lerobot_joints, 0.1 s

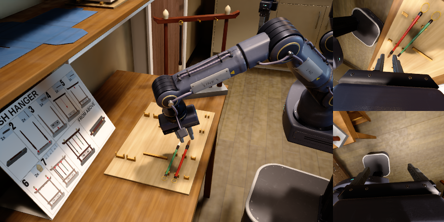R joints -1 2 7 106 -21 76 13, 369 -248 1039, 0 0 -100, 0 -100 0, 110. L joints 42 38 2 62 -4 87 -95, 423 510 897, -12 -38 -92, 81 50 -31, 22. Torso joints 471. Base. Camera 142 1186 1498, 38 -73 -57, -89 -46 -1
{"right_j1.pos": -0.5, "right_j2.pos": 2.2, "right_j3.pos": 6.7, "right_j4.pos": 105.6, "right_j5.pos": -20.7, "right_j6.pos": 75.9, "right_j7.pos": 13.0, "right_grip.pos": 100, "left_j1.pos": 42.1, "left_j2.pos": 38.3, "left_j3.pos": 1.7, "left_j4.pos": 61.8, "left_j5.pos": -4.0, "left_j6.pos": 86.5, "left_j7.pos": -95.2, "left_grip.pos": 20, "t1.pos": 470.9, "forward.pos": 0.0, "left.pos": 0.0, "turn_left.pos": 0.0}

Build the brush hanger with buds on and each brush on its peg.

{"right_j1.pos": -0.6, "right_j2.pos": 2.2, "right_j3.pos": 6.7, "right_j4.pos": 105.6, "right_j5.pos": -20.8, "right_j6.pos": 75.9, "right_j7.pos": 13.0, "right_grip.pos": 100, "left_j1.pos": 44.1, "left_j2.pos": 37.4, "left_j3.pos": 2.7, "left_j4.pos": 63.0, "left_j5.pos": -6.6, "left_j6.pos": 81.3, "left_j7.pos": -104.5, "left_grip.pos": 20, "t1.pos": 470.9, "forward.pos": 0.0, "left.pos": 0.0, "turn_left.pos": 0.0}
